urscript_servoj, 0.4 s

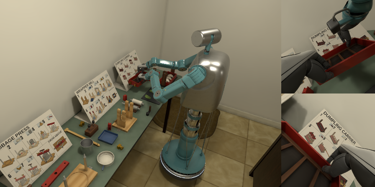R joints 46 14 -41 75 3 -63 44, 642 -154 140, 21 -2 -98, 97 -9 21, 0, tips 16 38 124, 17 53 126, 6 45 62. L joints 45 13 -59 90 7 -63 64, 551 -10 140, 19 -25 -95, -98 4 -21, 1, tips 15 -39 124, 20 -54 125, 4 -55 125. Torso joints 403. Base. Camera -128 1557 1175, 33 -76 -56, -90 -44 7
servoj([0.8014, 0.2490, -0.7151, 1.3106, 0.0602, -1.1067, 0.7701]) # right
rq_move(255) # right
set_thumb([0.016, 0.038, 0.124]) # right
set_index([0.017, 0.053, 0.126]) # right
set_middle([0.006, 0.045, 0.062]) # right
servoj([0.7810, 0.2249, -1.0281, 1.5691, 0.1171, -1.1082, 1.1233]) # left
rq_move(252) # left
set_thumb([0.015, -0.039, 0.124]) # left
set_index([0.020, -0.054, 0.125]) # left
set_middle([0.004, -0.055, 0.125]) # left
set_torso([0.403])
set_base([0.000, 0.000, 0.0000])

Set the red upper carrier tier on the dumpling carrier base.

servoj([0.7972, 0.2579, -0.7105, 1.3194, 0.0685, -1.1040, 0.7667]) # right
rq_move(254) # right
set_thumb([0.017, 0.055, 0.117]) # right
set_index([0.020, 0.034, 0.117]) # right
servoj([0.7838, 0.2145, -1.0307, 1.5657, 0.1100, -1.1156, 1.1259]) # left
rq_move(255) # left
set_thumb([0.017, -0.055, 0.118]) # left
set_index([0.020, -0.044, 0.120]) # left
set_middle([0.005, -0.050, 0.122]) # left
set_base([-0.002, -0.009, 0.0001])
